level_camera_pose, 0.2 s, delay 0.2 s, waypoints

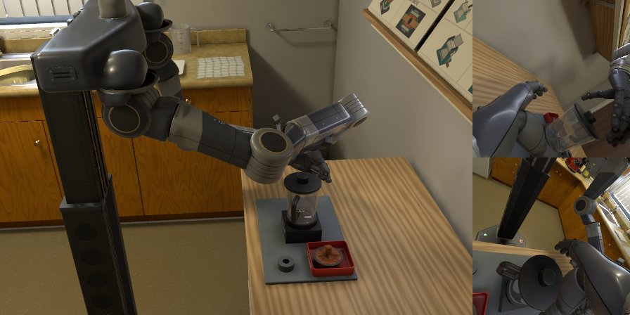R 155 722 1145, 0 100 0, -88 -1 47, 96, tips 16 -25 115, 21 118 116, 4 119 117, -13 119 114, -28 115 94. L 168 783 1271, -15 -1 -99, -99 0 15, 96, tips 15 25 116, 21 -119 116, 4 -119 117, -13 -120 114, -28 -116 93. Base. Camera 929, -2 50 87, 100 4 0
R539681536500600500412499547096t500500500i500500500m500500500r500500500l500500500 L542696568485499401401500515096t500500500i500500500m500500500r500500500l500500500 B500500500

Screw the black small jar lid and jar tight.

R539686536500600500402500482096l500500499 L542694576491499400400500509096 B500499500
